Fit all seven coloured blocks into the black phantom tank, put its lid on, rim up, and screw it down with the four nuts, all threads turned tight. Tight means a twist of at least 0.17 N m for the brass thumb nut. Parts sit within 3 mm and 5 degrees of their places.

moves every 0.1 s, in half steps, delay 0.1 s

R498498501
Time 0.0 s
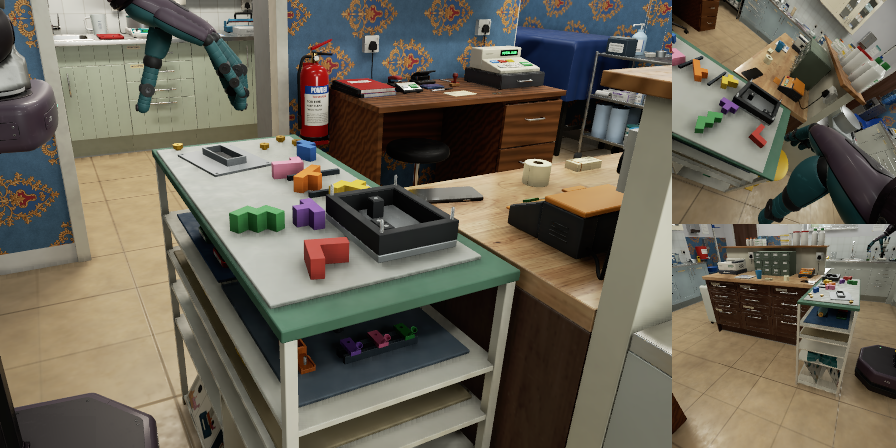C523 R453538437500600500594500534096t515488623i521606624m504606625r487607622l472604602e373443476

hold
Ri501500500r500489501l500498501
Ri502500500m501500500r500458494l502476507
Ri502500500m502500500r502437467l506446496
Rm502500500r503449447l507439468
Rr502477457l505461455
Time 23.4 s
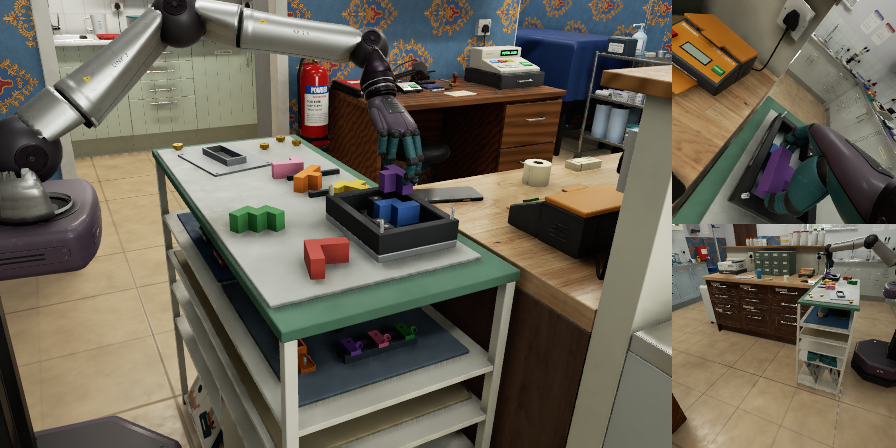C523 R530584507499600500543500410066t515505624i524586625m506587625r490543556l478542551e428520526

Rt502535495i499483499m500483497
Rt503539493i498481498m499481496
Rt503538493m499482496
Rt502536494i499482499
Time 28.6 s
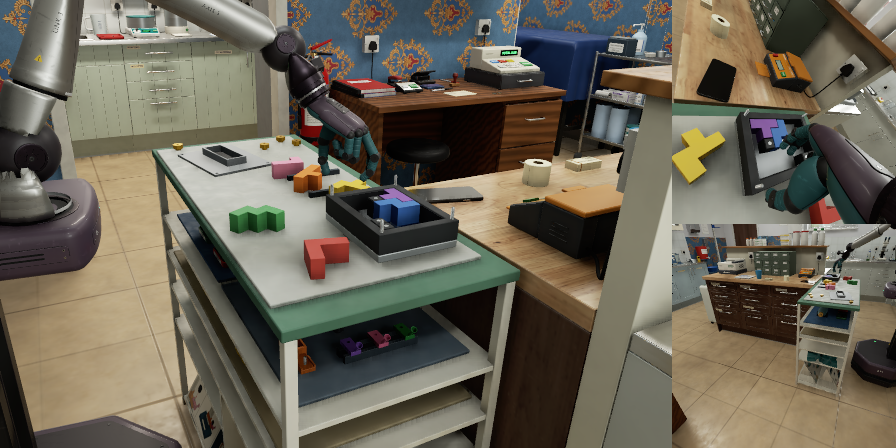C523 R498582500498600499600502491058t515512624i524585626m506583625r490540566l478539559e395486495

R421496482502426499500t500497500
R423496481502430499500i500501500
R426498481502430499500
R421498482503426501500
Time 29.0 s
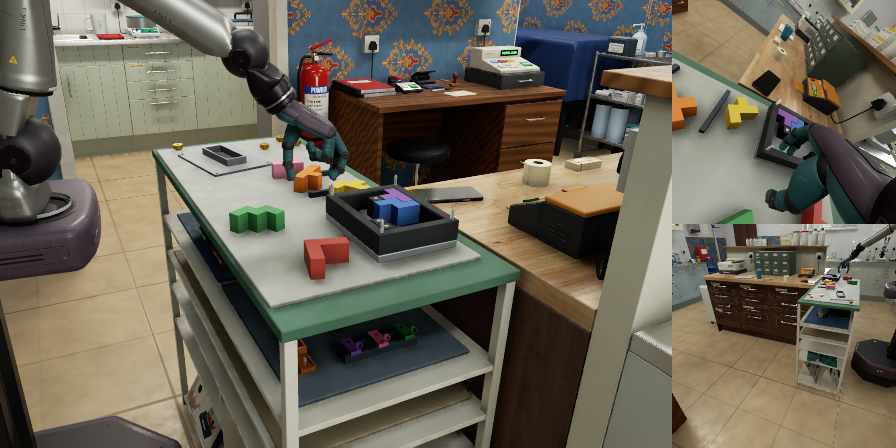C523 R486581497499600499596501529060t515509624i524584626m506585625r490540566l479539559e386482481

R417498482503420501500
R421508482504422500500
R431526486504432500500
R452546488504452500500
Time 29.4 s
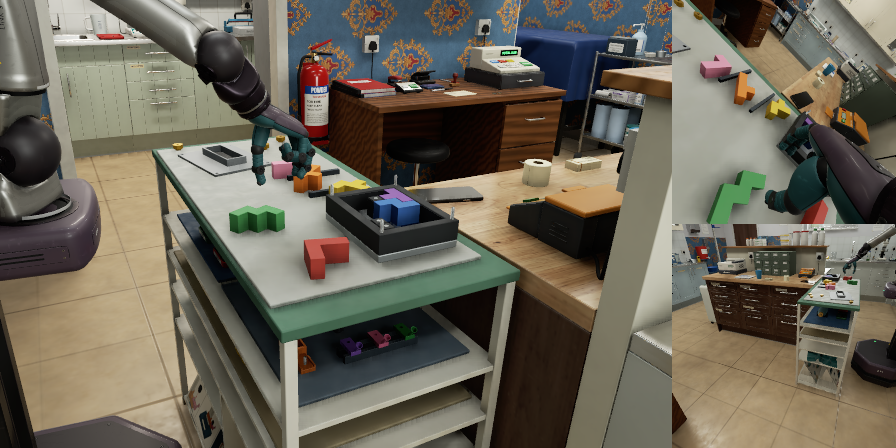C523 R472582494500600499573501569061t515509624i524585626m506585625r490540566l479539559e382482478

R474560494503472501500
R489550497
hold
hold
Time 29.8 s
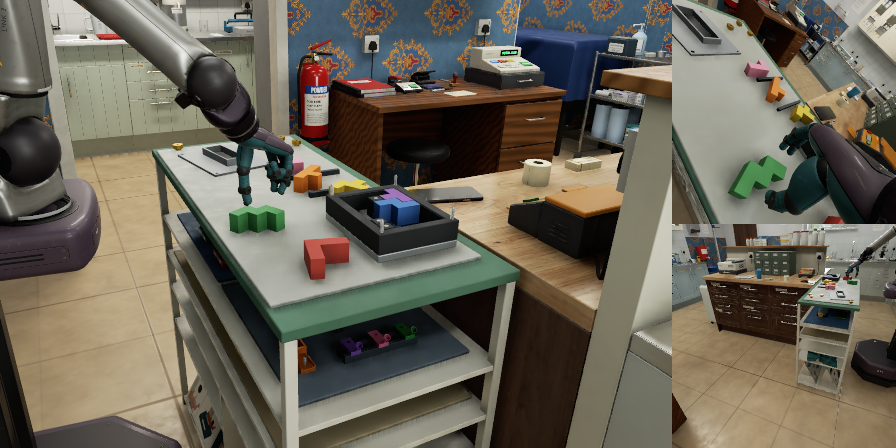C523 R468591493500600500560500580061t515509624i524585626m506585625r490540566l479539559e387483476

hold
R499500498
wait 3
R500512500
R501526502
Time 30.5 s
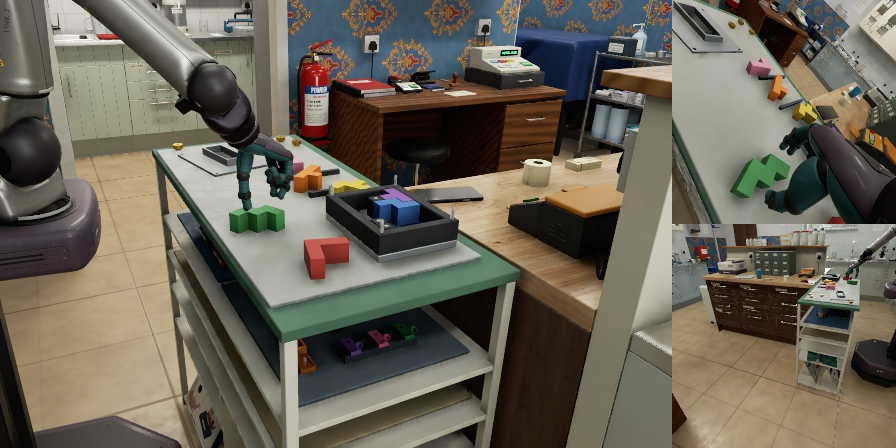C523 R468592493500600500560500580061t515509624i524585626m506585625r490540566l479539559e388483476

R501536502
R500534500
R499522498
hold
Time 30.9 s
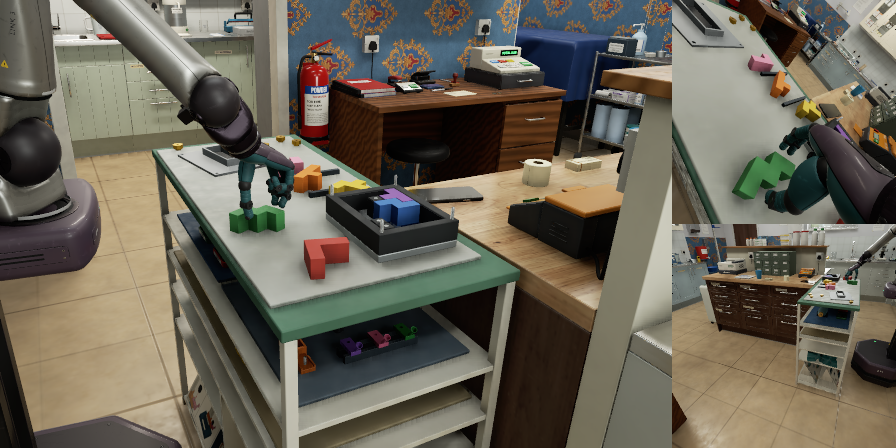C523 R468598494500600500560500580061t515509624i524585626m506585625r490540566l479539559e393484475

hold
R497500499t500506500i500495500m500494500
Rt500512500i500488500m500488500
Rt500512500
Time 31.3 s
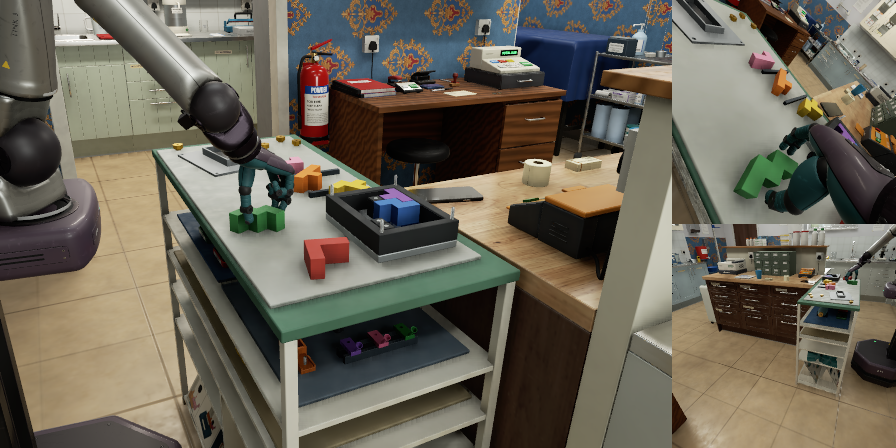C523 R468598493500600500560500580055t515512625i524582626m506582625r490540566l479539559e393484474

Rt500511498i500495499m500496499r500500499
Rt502526494i499490498m500490497r500500497l500500498
Rt504541485i498481495m500482493l500500497
Rt505543483i498477494m499478492r500500497
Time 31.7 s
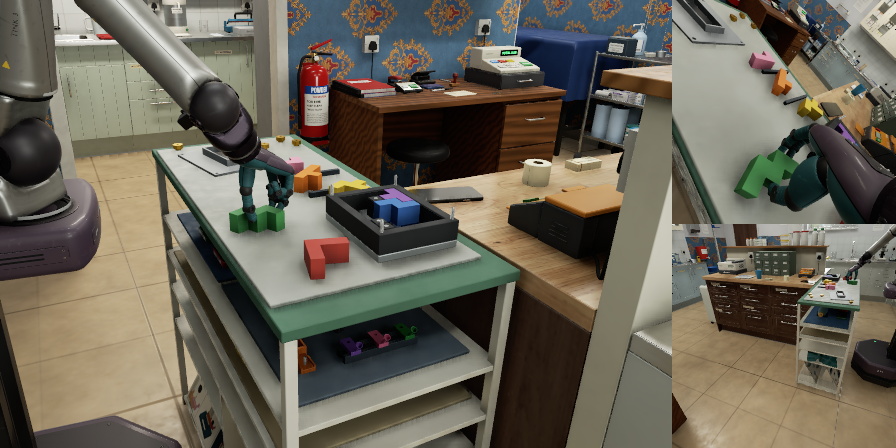C523 R468598493500600500560500580042t515520624i524576625m506576625r490540565l479539558e393484474

Rt505544482i497474493m499475491r500500497l501500497
Rr500500497
Rt504541484i498476494m500477493r500500497l501501498
Rt503536487i499481495m500481494r500500497l500500498
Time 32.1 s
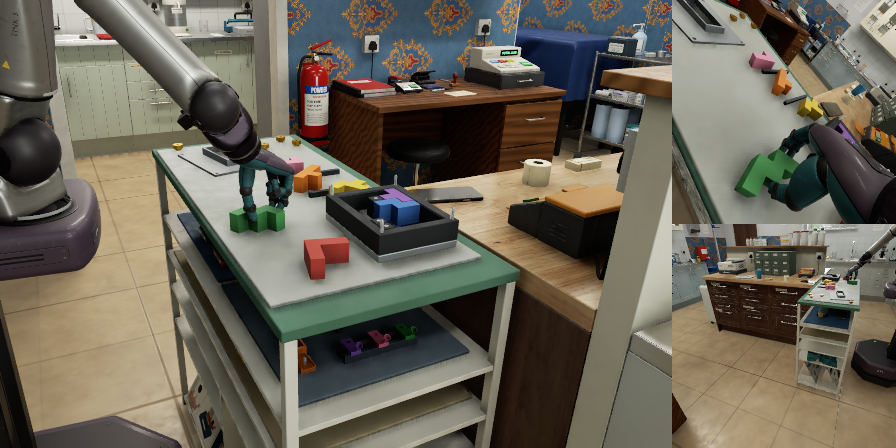C523 R468598493500600500560500580041t516520624i523575625m506575625r491540561l479539555e393484474

Rt502530491i499484497m500485496l500500498
R499494498t501522495i499489498m499489497r500501497l500500498
R499466498t501515497i499492499m499492498l500501498
R500432500t500512498i499493499m500493499
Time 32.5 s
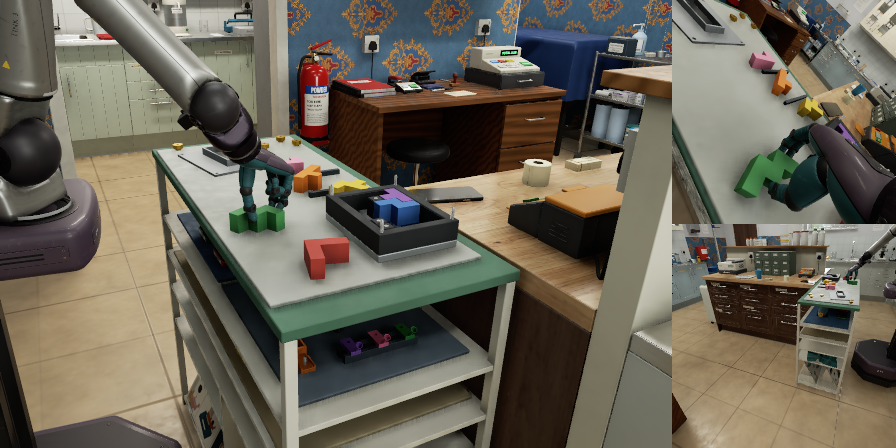C523 R468598493500600500560500580042t515519625i524576625m506576625r491540558l479539552e392484475

R504402500500502500500t500512498i499494499r499501499l500501499
R514394497500504500500t501518496i499491498m500491497r499502499l500501500
R548410492500512500500t502528492i499486497m499486495l500501500
R586436487500520500500t503536488i498482496m499482494
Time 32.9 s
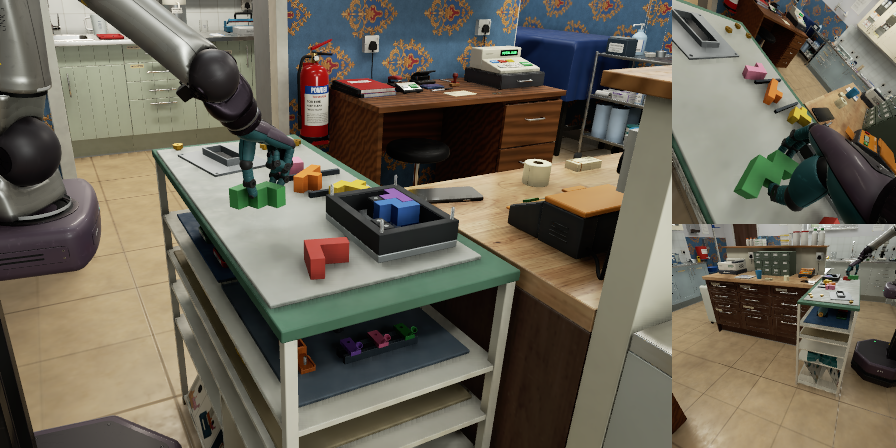C523 R470582493500600500561500579042t515518624i524575625m506575625r490542556l479541551e383482477

R620464482501526502500t504540486i498480496m499481494r500501500
R637484479501530502500i498480495
R644494480500532500500t503538486e603528500
R647498481499532498500t503534489i499483496m500483495r500501499e604536507
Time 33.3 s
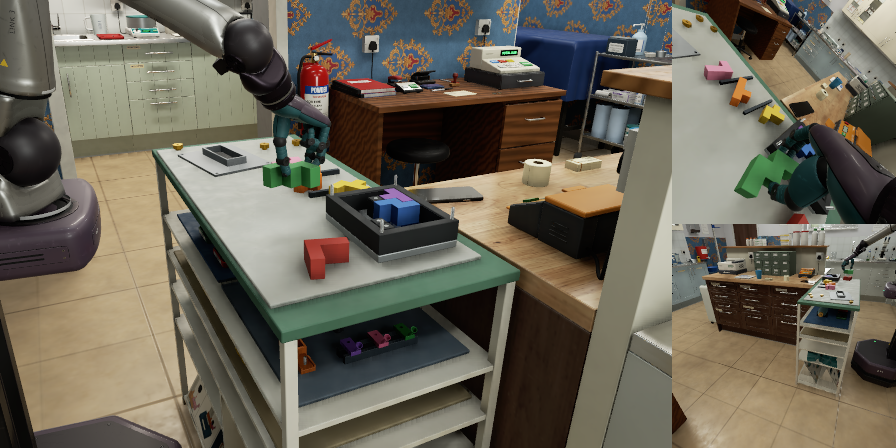C523 R490576490499600500573501569041t515519624i523575625m505575625r490543556l478541551e397485476

R645500482499532498500t502529492i499486497m500486496e604542511
R642502481501532497500t501524494i499488498m500488497e603548512
R634508481501530497500t501520495i499490498m500490497
R616520482501528497500t501517497i500491499m500491498
